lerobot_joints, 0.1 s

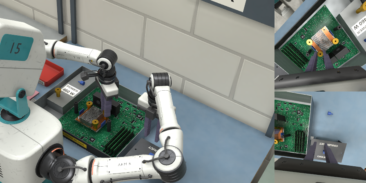R joints 123 59 -106 103 -70 99 -138, 428 -306 100, 0 0 -100, 3 -100 0, 34. L joints 104 -2 -90 71 -76 94 -138, 455 -67 55, 0 0 -100, 52 86 0, 25. Torso joints 218. Base. Camera -529 -819 1265, 64 40 -66, 58 -81 7
{"right_j1.pos": 123.4, "right_j2.pos": 58.8, "right_j3.pos": -105.6, "right_j4.pos": 102.9, "right_j5.pos": -70.3, "right_j6.pos": 99.0, "right_j7.pos": -138.3, "right_grip.pos": 27, "left_j1.pos": 104.4, "left_j2.pos": -1.6, "left_j3.pos": -90.1, "left_j4.pos": 71.2, "left_j5.pos": -76.4, "left_j6.pos": 94.2, "left_j7.pos": -137.8, "left_grip.pos": 19, "t1.pos": 218.4, "forward.pos": 0.0, "left.pos": 0.0, "turn_left.pos": 0.0}

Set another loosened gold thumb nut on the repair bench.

{"right_j1.pos": 123.5, "right_j2.pos": 58.8, "right_j3.pos": -105.5, "right_j4.pos": 102.9, "right_j5.pos": -70.2, "right_j6.pos": 99.2, "right_j7.pos": -138.3, "right_grip.pos": 27, "left_j1.pos": 105.9, "left_j2.pos": -1.7, "left_j3.pos": -91.8, "left_j4.pos": 70.9, "left_j5.pos": -74.4, "left_j6.pos": 93.2, "left_j7.pos": -114.2, "left_grip.pos": 0, "t1.pos": 217.4, "forward.pos": -0.2, "left.pos": 0.0, "turn_left.pos": 0.0}
